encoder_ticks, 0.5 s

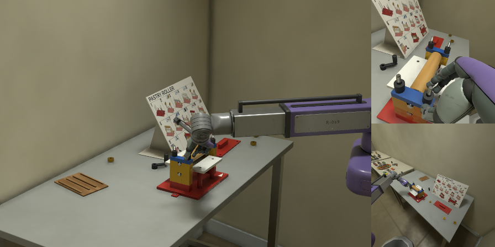R joints -25 88 151 -46 -92 135, 703 139 1017, 45 -11 -89, -18 -98 3, 29, tips 15 26 122, 24 70 123, 7 70 123, -8 30 75, -18 32 66. Torso joints 712. Base. Camera 73 1976 1800, 31 -89 -32, -94 -34 1
1758,3045,151,1523,1000,3585,29,15,26,122,24,70,123,7,70,123,-8,30,75,-18,32,66,712,0,0,2048

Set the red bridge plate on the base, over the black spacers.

1815,3121,109,1534,1040,3392,28,15,25,122,24,69,123,7,69,123,-8,31,78,-18,33,70,712,0,0,2048
